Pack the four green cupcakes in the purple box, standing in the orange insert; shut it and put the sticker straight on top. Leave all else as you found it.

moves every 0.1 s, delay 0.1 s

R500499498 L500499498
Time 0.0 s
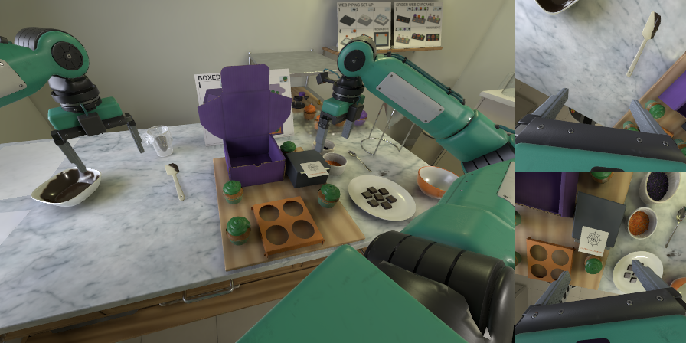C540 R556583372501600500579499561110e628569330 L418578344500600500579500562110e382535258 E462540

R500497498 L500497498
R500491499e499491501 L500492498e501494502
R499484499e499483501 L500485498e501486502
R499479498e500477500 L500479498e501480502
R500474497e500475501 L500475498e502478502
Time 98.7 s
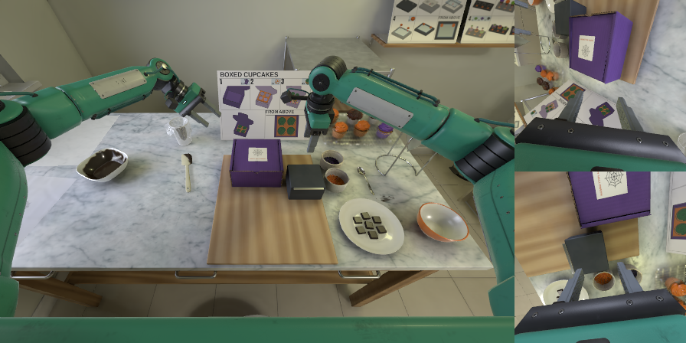C548 R548610373499600505502495600060e621572314 L462613406564577503423564505060e391559318 E500548

R513495495
R504498498
hold
hold
hold
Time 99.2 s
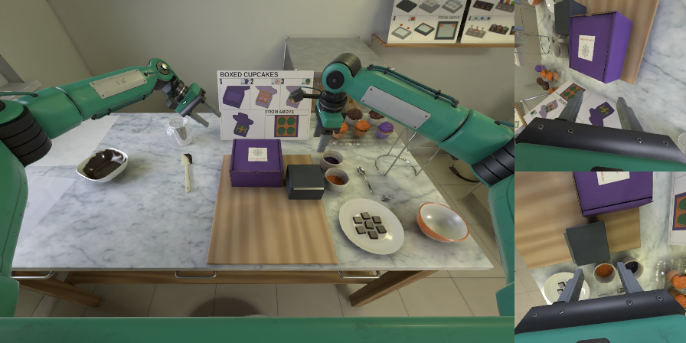C548 R552609372500600504502496600060e623571313 L463613406564577503423564505060e391559318 E500548

hold
hold
R499499499
hold
hold
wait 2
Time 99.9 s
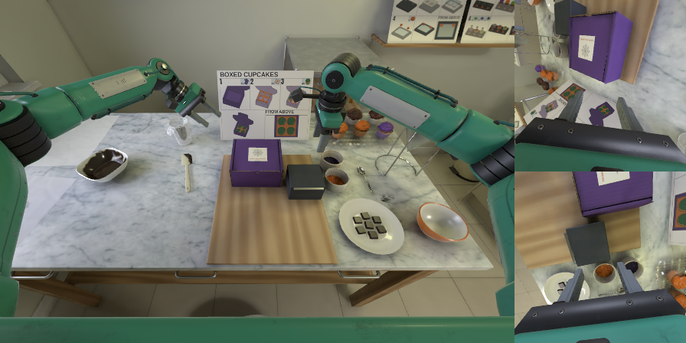C548 R551609372500600504502496600060e623571313 L463613406564577503423564505060e391559318 E500548

hold
hold
hold
hold
hold
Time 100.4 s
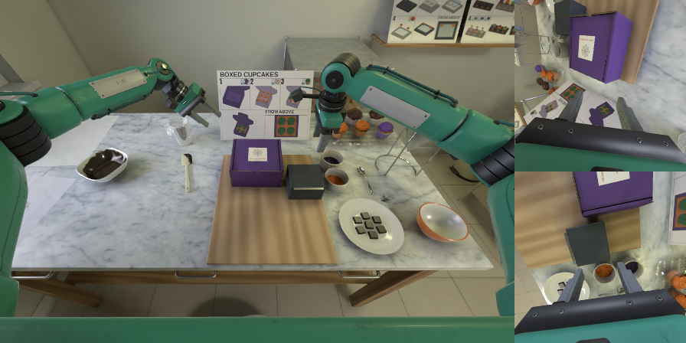C548 R551609372500600504502496600060e623571313 L463613406564577503423564505060e391559318 E500548

done
